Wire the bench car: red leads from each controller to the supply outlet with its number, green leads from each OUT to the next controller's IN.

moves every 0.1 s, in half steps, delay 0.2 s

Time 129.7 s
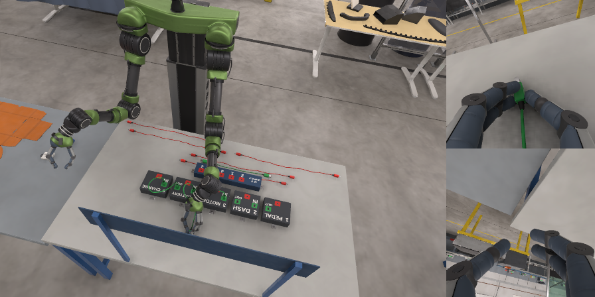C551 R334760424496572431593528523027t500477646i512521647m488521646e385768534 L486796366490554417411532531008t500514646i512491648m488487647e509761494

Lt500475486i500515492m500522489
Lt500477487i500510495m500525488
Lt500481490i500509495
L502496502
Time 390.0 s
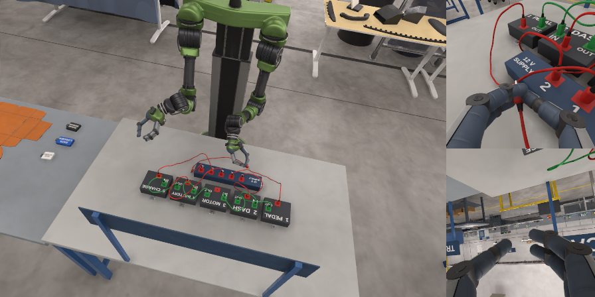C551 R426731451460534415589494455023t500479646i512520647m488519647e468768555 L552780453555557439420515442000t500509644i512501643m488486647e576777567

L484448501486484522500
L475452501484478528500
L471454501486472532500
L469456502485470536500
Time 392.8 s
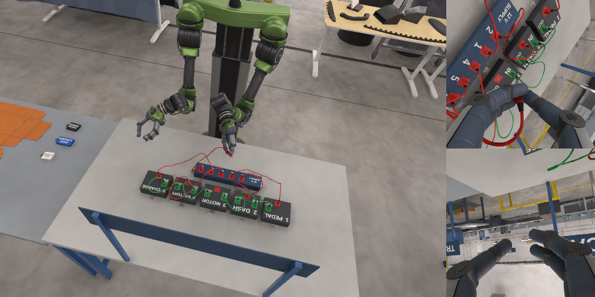C551 R426731451460534415589494455023t500479646i512520647m488519647e468768555 L528737439515580441537441429000t500510645i512501643m488487647e549764533

L489490473496474534500
L489490473496474534500
L489492473496474534500
L487498473496474534500
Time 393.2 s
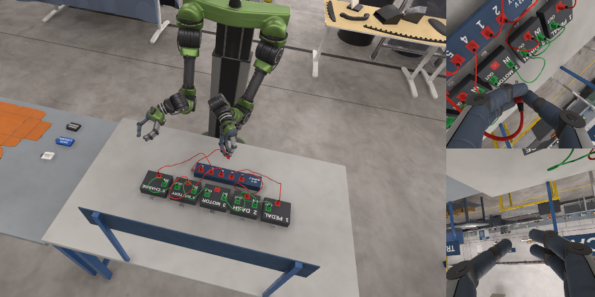C551 R426731451460534415589494455023t500479646i512520647m488519647e468768555 L526735434509580441557447437000t500510645i512501643m488487647e547761528

L487510471496474534500
L487534471497472534500m500516493
L487558471497472534500
L487582471498470532500
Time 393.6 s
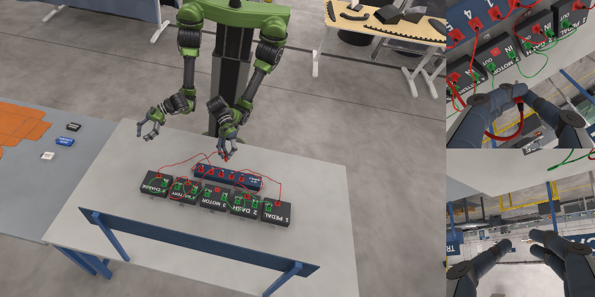C551 R426731451460534415589494455023t500479646i512520647m488519647e468768555 L524735430502580440573458447000t500510645i512501643m488487647e545758524

L487596473498470532500
L489602473498472530500
L490604476499474526500
L493606482498480520500
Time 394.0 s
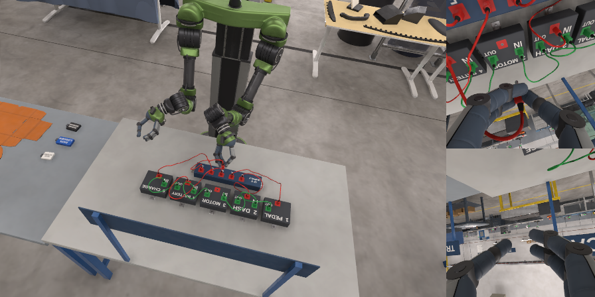C551 R426731451460534415589494455023t500479646i512520647m488519647e468768555 L521745425498579439587471460000t500510645i512501643m488487647e546758524

L496608489500486512500
L499606496
L500600500501496504500
L502582502
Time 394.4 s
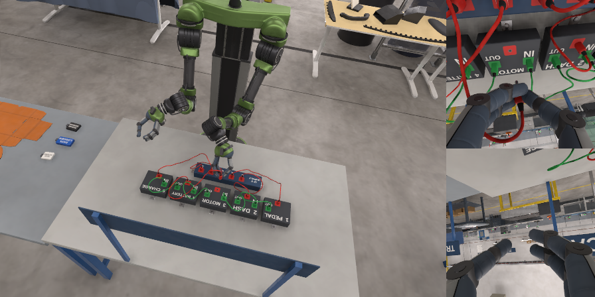C551 R426731451460534415589494455023t500479646i512520647m488519647e468768555 L520762421496578438594482471000t500510645i512501643m488487647e548760526

L501562504
L501536504
Lt500488495m500512496
L500506502
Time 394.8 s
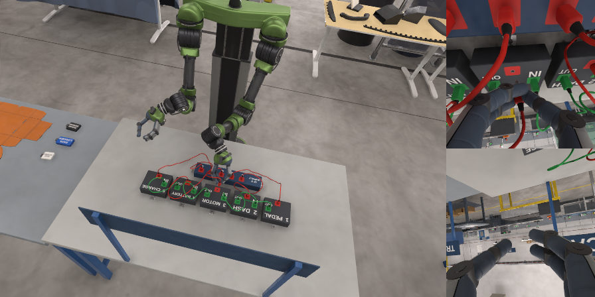C551 R426731451460534415589494455023t500479646i512520647m488519647e468768555 L520776421496578438595483473000t500510645i512501643m488487647e550762529

hold
hold
hold
L494502497496500499500
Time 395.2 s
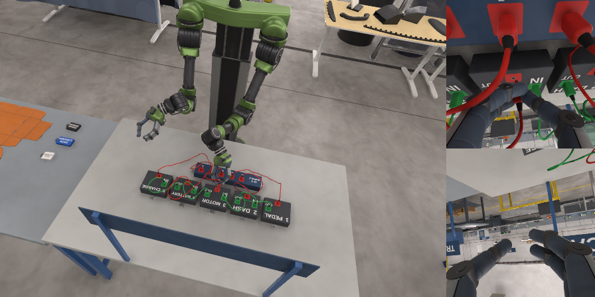C551 R426731451460534415589494455023t500479646i512520647m488519647e468768555 L519778421496578438595483472000t500509645i512500643m488486648e551763530

L489506492494502497500
L489510492
L493512495
L498514498498500500500
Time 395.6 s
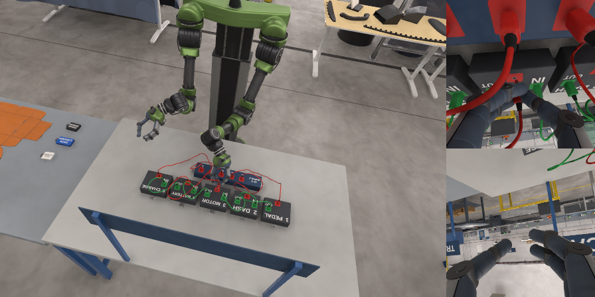C551 R426731451460534415589494455023t500479646i512520647m488519647e468768555 L519779420496578437594482472000t500508645i512500643m488486648e550763530

L502514500
hold
hold
Lt500488494i500503499m500515494
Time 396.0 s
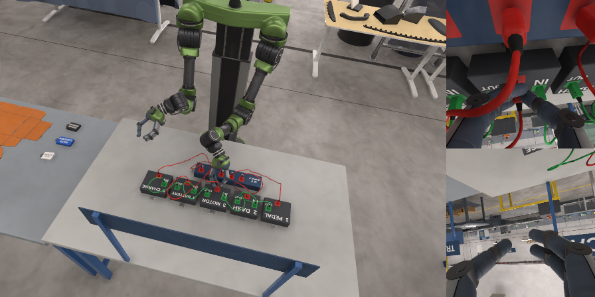C551 R426731451460534415589494455023t500479646i512520647m488519647e468768555 L518781420496577436594482472000t500508645i512500643m488486648e550763530

Lt500486493i500505498m500517493
Lt500483491i500507496m500519491
Lt500481490i500509496m500522491
Lt500476485i500513493m500527487
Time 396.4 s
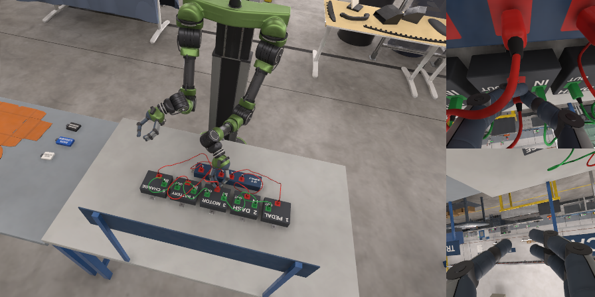C551 R426731451460534415589494455023t500479646i512520647m488519647e468768555 L518781420496577436594482472000t500508644i512501643m488486648e550763530

L502508498t500468478i500519488m500534482
L503512496t500468477m500534481
L503516496i500518488m500535481
L504520499500498500500
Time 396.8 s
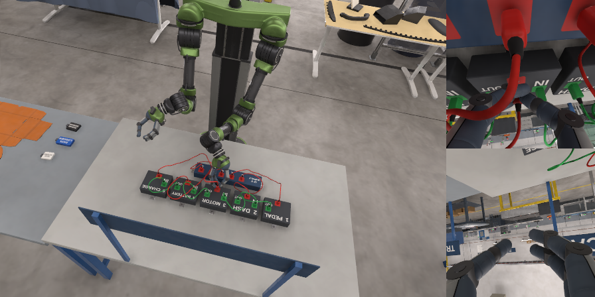C551 R426731451460534415589494455023t500479646i512520647m488519647e468768555 L518781420496577436594482472000t500506643i512504642m488485648e550763530

L504518499
hold
hold
L504514501502500498500
